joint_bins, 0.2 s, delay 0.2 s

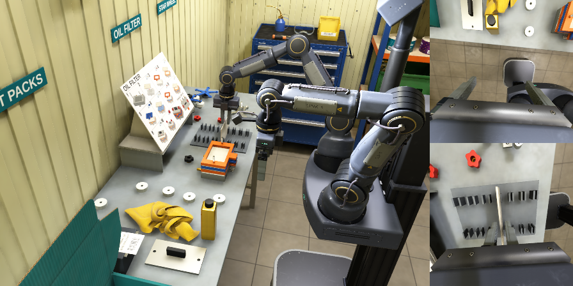R joints 9 36 5 80 -26 64 -80, 538 -297 100, 0 0 -100, -100 7 0, 16. L joints -22 -5 -14 100 -21 88 5, 341 280 291, 0 0 -100, -6 -100 0, 110. Torso joints 511. Base. Camera 337 1165 918, 14 -83 -54, -98 -18 2

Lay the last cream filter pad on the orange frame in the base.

128 128 128 128 128 128 128 1 128 128 128 128 128 128 128 255 128 128 128 128
